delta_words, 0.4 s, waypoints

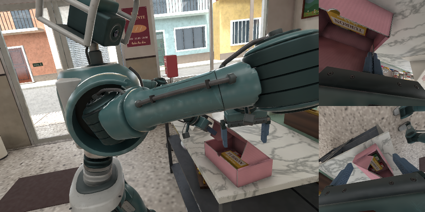R 241 319 538, 7 99 14, -100 7 7, 110. L 207 405 783, 70 69 21, -37 10 92, 2. Base. Camera 530, -3 30 95, 99 11 0

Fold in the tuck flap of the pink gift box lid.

R left 23 down 7 away 84 tipaway 1 ccw 18 tipleft 3 L up 1 away 1 tipright 1 close 2 B500500500
